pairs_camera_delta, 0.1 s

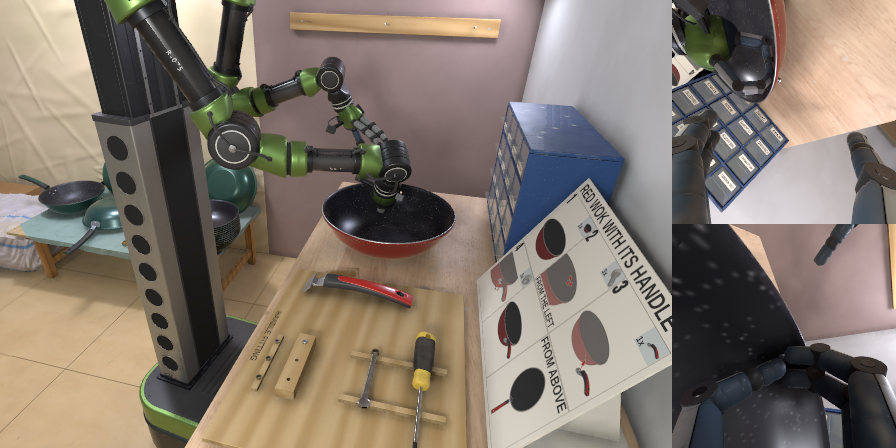R 150 -89 1166, 21 -7 97, 36 -92 -15, 0, tips 0 -7 130, 12 9 131, -12 5 130. L 108 -213 1203, 58 81 -5, -14 16 98, 126, tips 0 75 145, 12 -74 147, -12 -74 147. Base. Camera 1439, 2 -87 -49

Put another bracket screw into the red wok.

R: position x=+0 y=+0 z=+0 thumb thumb_x=+0 thumb_y=-1 thumb_z=-1 index index_x=+0 index_y=+1 index_z=+0 middle middle_x=+0 middle_y=+1 middle_z=+0 | L: position x=+0 y=+0 z=+0 | base forward=+0 left=+0 turn_left=+0.0
